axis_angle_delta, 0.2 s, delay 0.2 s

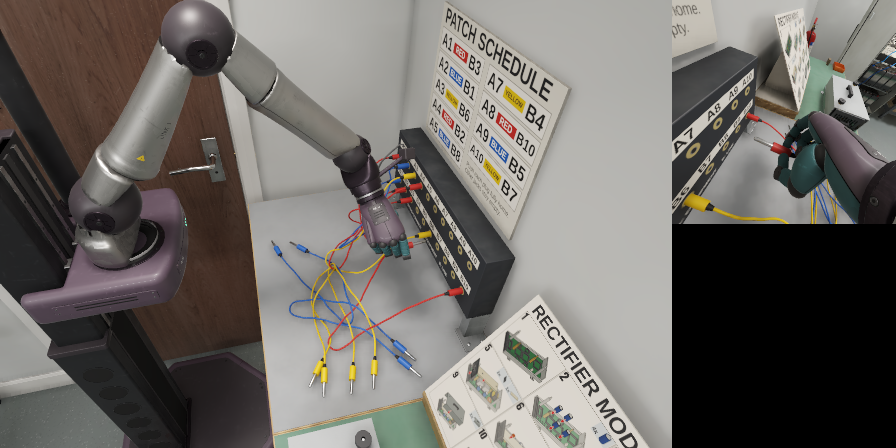R 608 -84 184, 37 -1 -93, -2 -100 0, 1, tips 18 35 105, 19 58 107, 6 45 63, -10 43 56, -22 42 51. Base. Camera 346 -642 836, 15 71 -69, 98 -22 -1

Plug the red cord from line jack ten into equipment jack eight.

position: 4.0 0.1 1.0; rotation: 0.02 0.27 0.96 1.3; gripper: 0.0; thumb: 0.2 1.6 -0.8; index: 0.3 -1.5 -0.9; middle: 0.0 0.0 0.1; ring: 0.0 0.1 0.0; little: 0.1 -0.1 0.0
base: 0.0 0.0 0.0
